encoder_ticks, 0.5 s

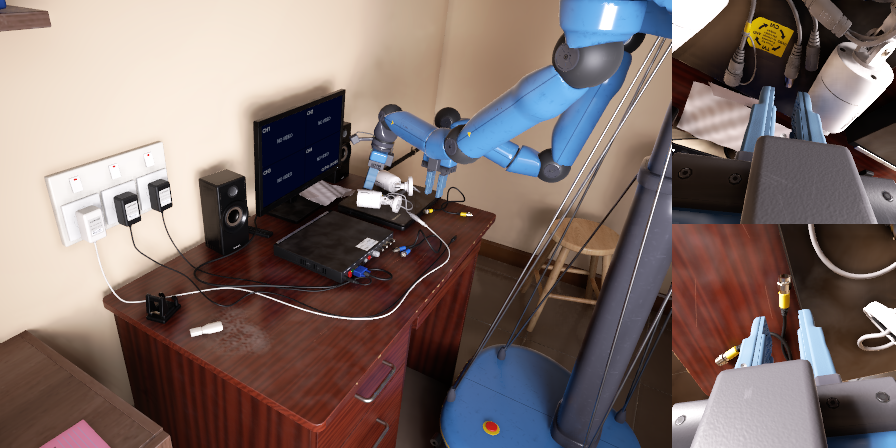R joints -12 6 107 6 -110 -70, 454 -113 78, 1 10 -99, 100 -10 0, 27. L joints -28 41 53 -11 -85 -125, 643 -34 83, 21 10 -97, -45 89 0, 19. Torso joints 656. Base. Camera -55 1230 708, 48 -74 -48, -83 -56 3
1910,2112,3264,2116,791,1251,27,1732,2510,2648,1925,1077,622,19,656,0,0,2048

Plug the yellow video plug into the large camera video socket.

1920,2101,3249,2115,814,1229,19,1732,2542,2531,1869,1192,658,17,656,0,0,2048
